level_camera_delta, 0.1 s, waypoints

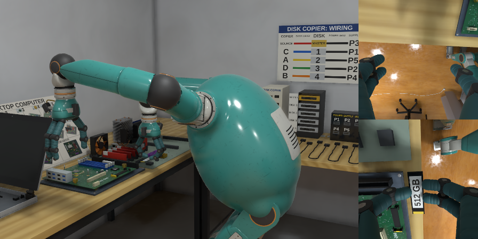R -118 449 1504, 0 100 0, 88 0 -47, 15, tips 0 -18 130, 12 13 131, -12 14 130. L -320 303 1127, 0 100 0, 48 0 88, 108, tips 0 63 146, 12 -62 146, -12 -62 146. Base. Camera 500, 0 19 98, 100 1 0

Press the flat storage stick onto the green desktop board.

R416508452501500500488t500506497i500494498m500494498 L499500501500500500501t500500500i500500500m500500500 B500500500
